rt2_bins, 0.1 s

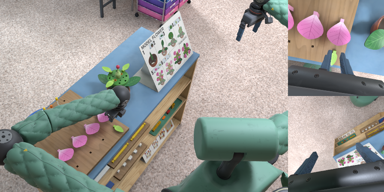R 493 -650 430, 0 0 -100, 0 100 0, 110. L 646 15 103, 21 7 -98, 30 -95 0, 24. Camera -77 450 1293, 48 -42 -77, -60 -80 5

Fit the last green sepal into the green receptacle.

0 128 128 128 128 128 128 0 128 128 120 128 128 128 200
